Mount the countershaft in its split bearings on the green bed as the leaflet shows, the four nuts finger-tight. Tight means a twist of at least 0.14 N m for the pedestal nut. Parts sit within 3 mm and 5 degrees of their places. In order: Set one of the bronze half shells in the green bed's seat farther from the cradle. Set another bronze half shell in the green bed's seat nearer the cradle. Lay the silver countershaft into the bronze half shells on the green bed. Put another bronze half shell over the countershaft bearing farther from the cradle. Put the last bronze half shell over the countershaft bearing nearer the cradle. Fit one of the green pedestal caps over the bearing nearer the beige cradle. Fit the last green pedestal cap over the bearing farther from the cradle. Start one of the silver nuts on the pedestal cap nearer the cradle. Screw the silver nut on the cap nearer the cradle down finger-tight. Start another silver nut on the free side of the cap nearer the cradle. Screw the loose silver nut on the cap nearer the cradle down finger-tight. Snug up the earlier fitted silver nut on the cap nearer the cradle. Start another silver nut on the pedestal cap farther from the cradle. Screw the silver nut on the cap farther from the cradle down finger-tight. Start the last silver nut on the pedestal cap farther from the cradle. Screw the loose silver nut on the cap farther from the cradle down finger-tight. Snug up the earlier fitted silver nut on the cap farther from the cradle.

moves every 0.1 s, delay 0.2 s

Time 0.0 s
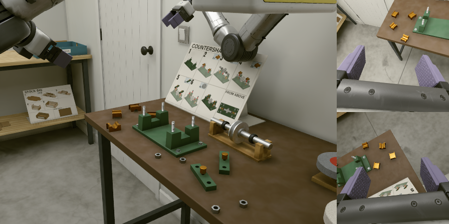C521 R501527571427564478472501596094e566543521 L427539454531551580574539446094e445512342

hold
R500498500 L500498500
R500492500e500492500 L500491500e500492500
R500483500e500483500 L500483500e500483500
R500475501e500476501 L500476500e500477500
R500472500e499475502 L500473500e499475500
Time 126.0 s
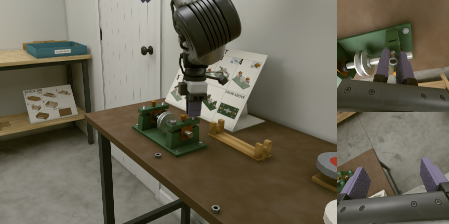C521 R472504611427564478472501596094e536520561 L523590473500600500521500402016e521515396

L500503500501524500500
L500501501501545500500e460521498
L500500501500556500500
L500500501500558500500e448524506
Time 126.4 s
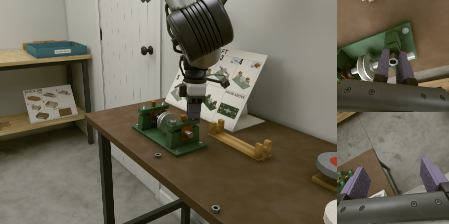C521 R472504611427564478472501596094e536520561 L524591473500600500499500400016e518517396

L500500501500559500500
L501500501500559500500
L501500501500559500500
L501500501500559500500e454517521
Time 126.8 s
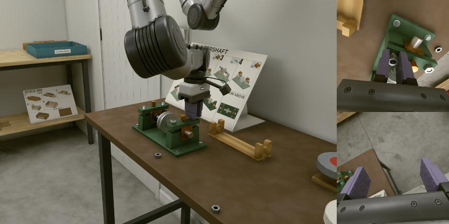C521 R472504611427564478472501596094e536519561 L524591473500600500426500433016e498527398

L501500500500559500500
L501500500500559500500
L501500500500559500500
L501500500500559500500
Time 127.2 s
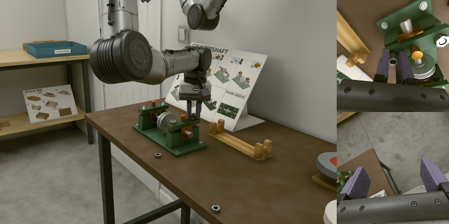C521 R472504611427564478472501596094e536520561 L524591473500600500401500510016e479534405

L501500500500558500500e465508535
L501500500500558500500
L501500500500558500500
L501500500500559500500
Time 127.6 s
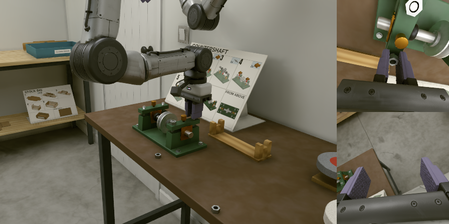C521 R472504611427564478472501596094e536520561 L524592473500600500441500581016e464538418

L501500499500559500500
L501500499500558500500
L500500499500558500500
L500500499500558500500
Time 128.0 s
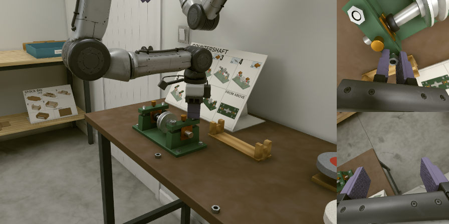C521 R472504612427564478472501596094e536520561 L524592473500600500521500598016e453538433

L500500499500558500500
L500500500500558500500
L500500500500559500500
L500500500500558500500
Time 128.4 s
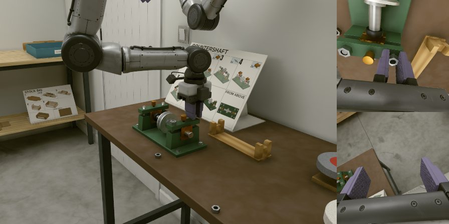C521 R472504612427564478472501596094e536520561 L524592473500600500587500550016e445536451

L500500500500558500500
L500500500500558500500e501487537
L499500500500558500500e501493518
L500500500500558500500e501496511
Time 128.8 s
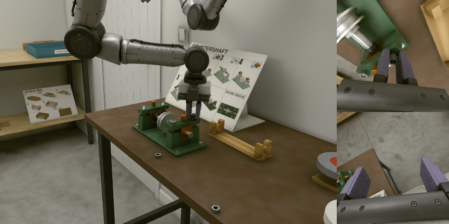C521 R472504612427564478472501596094e536520561 L524592473500600500595500469016e443531471

L500499500501559500500
L500500500500555500500e509484538
L500500500500535500500
L500500500500514500500
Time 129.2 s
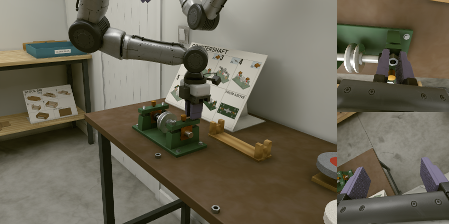C521 R472504612427564478472501596094e536520561 L524592473500600500541500409016e444528481

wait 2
L500499500500499500510
L500499500500500500508
L500499500500500500500
hold
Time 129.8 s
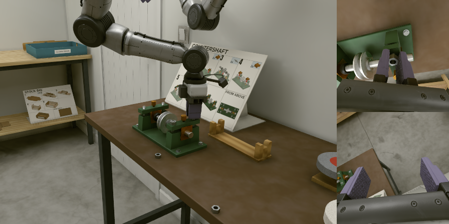C521 R472504611427564478472501596094e536520561 L523592473500600500521500402016e446524488

hold
hold
L500501500500496500500
L500500500500477500500
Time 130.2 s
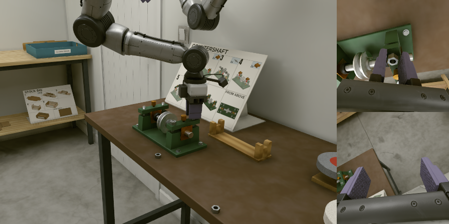C521 R472504611427564478472501596094e536520561 L524591473500600500521500402024e446524488

L500500500500455500500
L500500499500444500500
L500500500500442500500e495519447
L500500500500442500500
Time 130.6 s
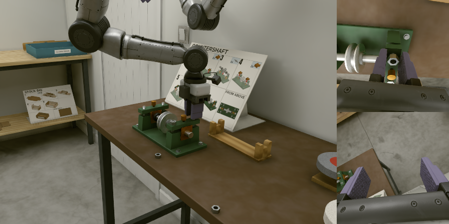C521 R472504611427564478472501596094e536520561 L523591473500600500559500419024e444527481

L500500499500441500500
L500500500501441500500
L500500500501442501500
L500500500500442500500
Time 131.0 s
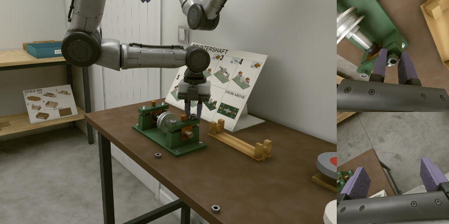C521 R472504611427564478472501596094e536520561 L524591473500600499599500490024e444534459

L501500500500442500500
L500500500500442500500
L501500500501442501500
L500500500501442501500
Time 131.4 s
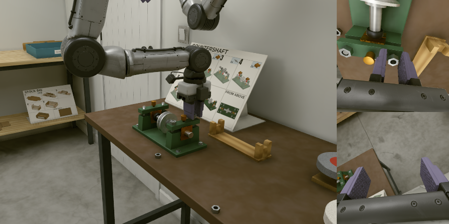C521 R472504611427564478472501596094e536520561 L523591473500600499574500567024e449538440

L501500500500442500500
L500500500500441500500
L500500500500442500500
L501500500501442500500
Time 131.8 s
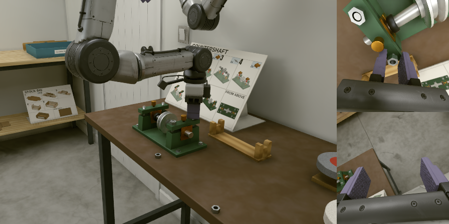C521 R472504611427564478472501596094e536520561 L524591473500600499500501600024e459538424

L501500500501442500500
L501500500500442500500
L500500500500442500500
L500500500500441501500
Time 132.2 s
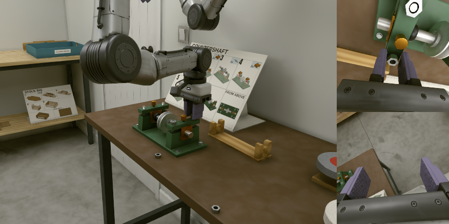C521 R472504611427564478472501596094e536520561 L524592473501600500426501567024e473536410

L500500500500442501500
L501499501500442500500
L500499501500442500500
L500500500500442501500e546479491
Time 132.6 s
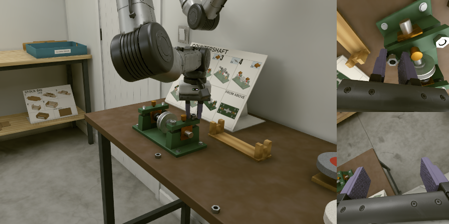C521 R472504611427564478472501596094e536520561 L524592473500600500401500490024e491530400

L500500500500442501500
L500500500500442501500
L501500500500442500500
L501500500500442500500e544476506
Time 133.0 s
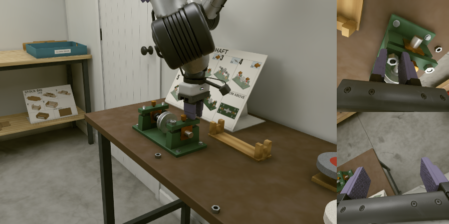C521 R472504611427564478472501596094e536519561 L523592473500600500441500419024e510521396

L500499500500445501500e529483506
L499499500500465501500
L499500500501486501500
L500500500501498500500
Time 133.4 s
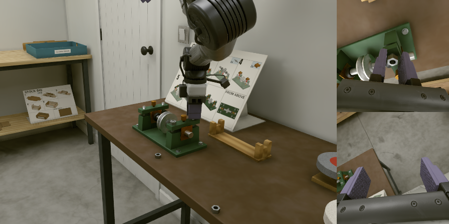C521 R472504611427564478472501596094e536520561 L524591473500600500516500401024e528512399

L501500500500500500476
hold
hold
hold
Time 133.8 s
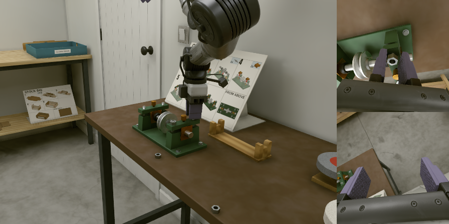C521 R472504611427564478472501596094e536520561 L524592473500600500521500402023e529511399

hold
hold
L500500500500504500500
L500500500500524500500e478513494
L500500500500545500500
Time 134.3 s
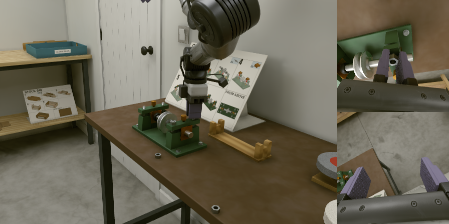C521 R472504612427564478472501596094e536520561 L524592473500600500521500402016e529511399

L500500500500556500500
L500500500500559500500e448527497
L500500500500559500500
L500500500500558500500
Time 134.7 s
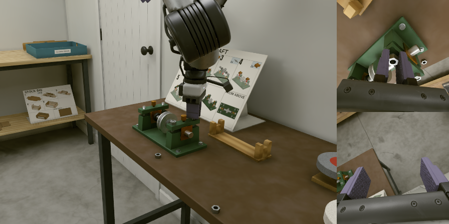C521 R472504611427564478472501596094e536520561 L524592473500600500460500409016e517518396

L500500500500558500500
L500500500500558500500e451520515
L500500500500559500500
L500500500500559500500
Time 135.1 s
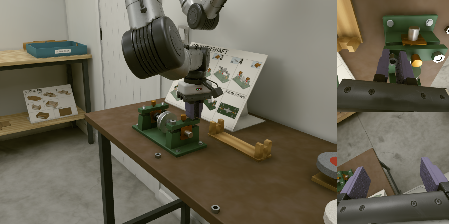C521 R472504612427564478472501596094e536520561 L524592473500600500405500469016e496528398

L500500500500558500500
L500500500500558500500
L500500500500558500500
L500500500500558500500
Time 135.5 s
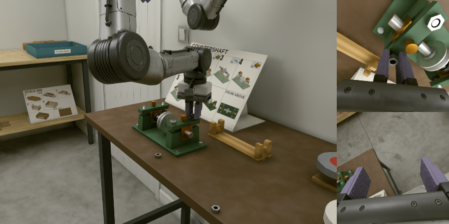C521 R472504612427564478472501596094e536520561 L524592473500600500413500550016e478534406

L500500500500558500500e466507536
L500500500500559500500
L500500500500559500500
L500500500500558500500
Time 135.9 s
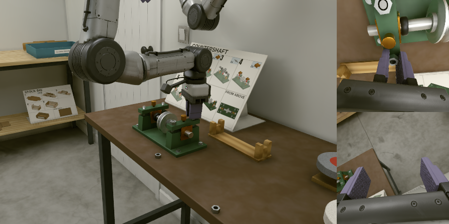C521 R472504612427564478472501596094e536520561 L524592473500600500479500598016e463538419

L500500500500558500500
L500500500500558500500
L500500500500558500500
L500500500500558500500
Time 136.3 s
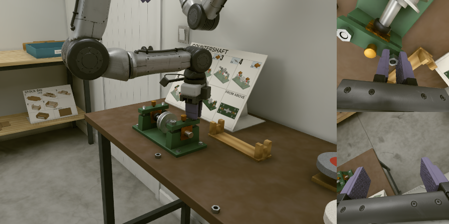C521 R472504612427564478472501596094e536520561 L524592473500600500559500581016e452538435

L500500500500558500500
L500500500500558500500
L500500500500559500500
L500500500500559500500
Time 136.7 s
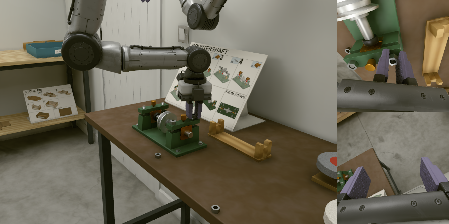C521 R472504612427564478472501596094e536520561 L524592473500600500599500511016e445536453

L500500500500558500500e501485547
L500500500500558500500e503487535
L500500500500558500500
L500500500500555500510e509484539
